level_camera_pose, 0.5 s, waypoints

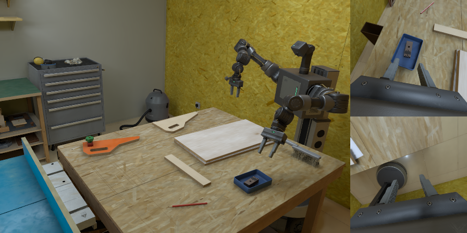R 488 662 2130, 0 100 0, -52 0 86, 57. L 464 672 1220, -45 77 -45, -65 6 76, 50. Base. Camera 808, 1 38 93, 100 -4 0
R622665782500600500448500586057 L616668555455577455435506576050 B500500500

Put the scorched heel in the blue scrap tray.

done
